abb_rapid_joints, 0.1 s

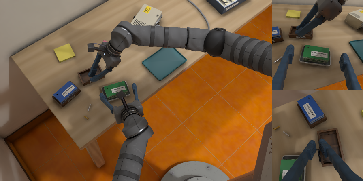R joints 53 28 -50 61 -127 69 -53, 731 -182 810, 38 45 -81, 77 -64 0, 8. L joints 63 18 -94 94 25 -43 -108, 592 -143 848, 59 -62 -53, -72 -69 0, 118. Camera 374 251 1773, 15 -42 -90, -91 -41 3
T_ROB_R: MoveAbsJ [53.0,28.2,-50.4,61.3,-127.3,69.3,-53.3], vmax, fine, tool0;
T_ROB_R: g_MoveTo 8.1;
T_ROB_L: MoveAbsJ [62.7,18.0,-93.7,93.9,25.3,-43.4,-107.7], vmax, fine, tool0;
T_ROB_L: g_MoveTo 118.0;

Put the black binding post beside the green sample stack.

T_ROB_R: MoveAbsJ [52.7,28.8,-50.2,61.0,-126.7,69.1,-54.2], vmax, fine, tool0;
T_ROB_R: g_MoveTo 8.7;
T_ROB_L: MoveAbsJ [62.7,16.7,-93.6,91.9,25.3,-43.0,-107.7], vmax, fine, tool0;
